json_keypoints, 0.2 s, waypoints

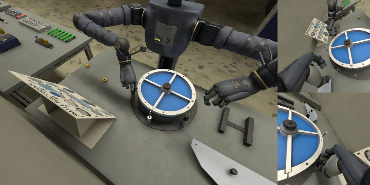R 457 -13 109, 0 3 -100, 70 72 2, 13, tips 16 33 124, 24 62 125, 6 62 125, -10 43 56, -22 42 51. L 441 350 243, 1 0 -100, -50 87 -1, 29, tips 15 -25 124, 23 -69 126, 6 -68 125, -10 -40 66, -21 -39 59. Base. Camera 815 230 641, -52 -30 -80, -51 86 1
{"right": {"points": [457.3, -17.5, 229.3, 445.3, -25.3, 109.0, 468.7, -1.4, 109.7], "thumb": [15.9, 33.3, 123.9], "index": [23.6, 61.8, 125.0], "middle": [6.0, 61.8, 124.8], "ring": [-10.3, 42.9, 56.1], "little": [-22.1, 42.0, 50.9]}, "left": {"points": [440.0, 350.5, 362.9, 428.4, 371.4, 242.8, 452.9, 329.0, 243.0], "thumb": [15.0, -24.7, 124.4], "index": [23.3, -69.0, 125.6], "middle": [5.8, -68.3, 125.2], "ring": [-9.8, -40.5, 65.8], "little": [-21.2, -38.8, 59.3]}, "base": [0.0, 0.0, 0.000]}

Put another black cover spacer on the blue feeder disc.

{"right": {"points": [457.3, -17.5, 228.2, 445.6, -24.8, 107.9, 468.4, -1.8, 108.7], "thumb": [15.9, 32.3, 123.9], "index": [23.6, 62.8, 124.9], "middle": [6.0, 62.8, 124.8], "ring": [-10.6, 42.4, 55.9], "little": [-21.7, 42.0, 50.8]}, "left": {"points": [440.1, 350.4, 362.8, 428.5, 371.3, 242.7, 453.1, 328.9, 243.0], "thumb": [15.2, -24.4, 124.4], "index": [23.3, -68.9, 125.6], "middle": [5.8, -68.6, 125.2], "ring": [-9.9, -40.6, 65.1], "little": [-20.9, -38.8, 59.3]}}
